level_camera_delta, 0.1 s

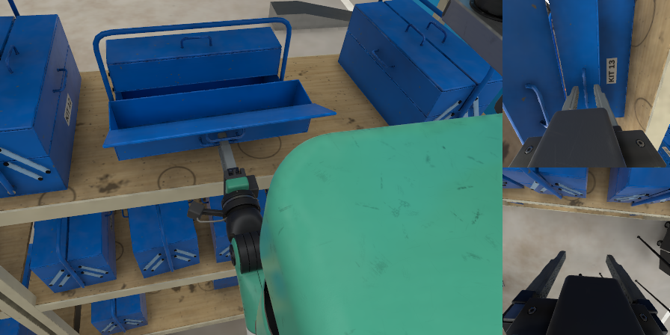R 196 946 450, 0 100 0, 98 0 22, 80. L -22 540 501, -25 0 97, 0 100 0, 29. Camera 1928, 5 77 63, 100 -7 0

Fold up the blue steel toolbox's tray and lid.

R500500500500500500500 L499500505500500500478
